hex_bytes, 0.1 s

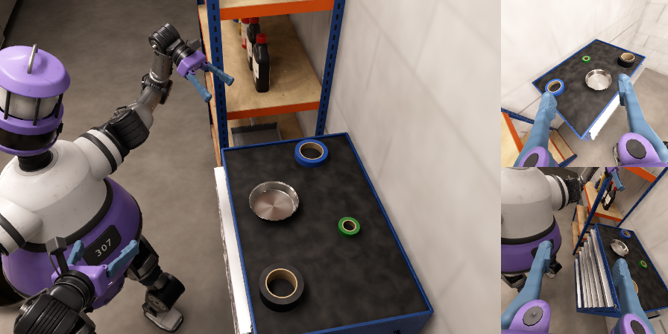R -296 723 437, 11 44 89, 99 -10 -7, 100. L -98 729 963, 73 45 -51, -50 -15 -85, 100. Camera 2003, -1 74 67, 100 1 0

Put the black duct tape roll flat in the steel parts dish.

8008008008008008000008358629177F77B982111F
